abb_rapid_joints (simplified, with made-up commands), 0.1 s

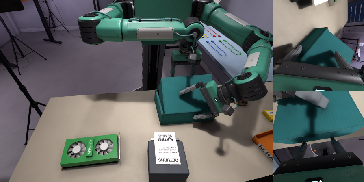R joints 96 16 -91 99 96 -90 82, 528 24 146, 0 0 -100, 1 -100 0, 80. L joints 79 24 -80 66 -55 79 -4, 666 23 101, -32 -67 -67, -53 -46 71, 110. Torso joints 599. Base. Camera 1067 -213 556, -74 4 -67, 7 100 -3
T_ROB_R: MoveAbsJ [96.5,16.2,-90.5,98.9,96.4,-90.0,82.3], v10, fine, tool0;
T_ROB_R: g_MoveTo 79.6;
T_ROB_L: MoveAbsJ [78.9,23.7,-79.6,66.3,-55.2,78.9,-4.3], v10, fine, tool0;
T_ROB_L: g_MoveTo 109.6;
Set_torso [598.7];
Set_base [0.0,0.0,0.0];

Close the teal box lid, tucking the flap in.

T_ROB_R: MoveAbsJ [95.2,16.0,-91.4,98.2,94.8,-89.0,81.9], v150, fine, tool0;
T_ROB_L: MoveAbsJ [78.8,23.8,-80.1,67.1,-56.4,78.2,-4.7], v40, fine, tool0;
T_ROB_L: g_MoveTo 110.0;
Set_base [0.0,-0.2,0.0];
